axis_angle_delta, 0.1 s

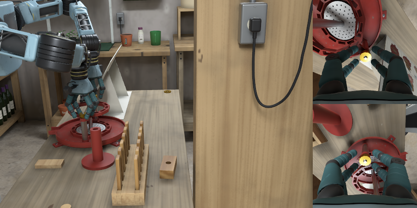R 337 -98 136, 0 0 -100, -87 50 0, 33, tips 19 -25 132, 19 24 131, -19 24 131, -19 -24 132. L 380 112 136, 0 0 -100, -47 88 0, 29, tips 18 23 131, 19 -22 131, -19 -23 131, -19 23 131. Base. Camera 387 -1365 596, 16 93 -33, 98 -18 -3

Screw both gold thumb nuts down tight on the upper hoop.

right position: 0.0 0.0 0.0; rotation: 0.00 -0.01 1.00 24.9; gripper: 4.0; thumb: 0.0 0.0 0.0; index: 0.0 0.0 0.0; middle: 0.0 0.0 0.0; ring: 0.0 0.0 0.0
left position: 0.0 0.0 0.1; rotation: 0.00 -0.01 1.00 27.1; gripper: 3.0; thumb: 0.0 -0.2 0.0; index: 0.0 0.1 0.0; middle: 0.0 0.1 0.0; ring: 0.0 -0.2 0.0
base: 0.0 0.0 0.0
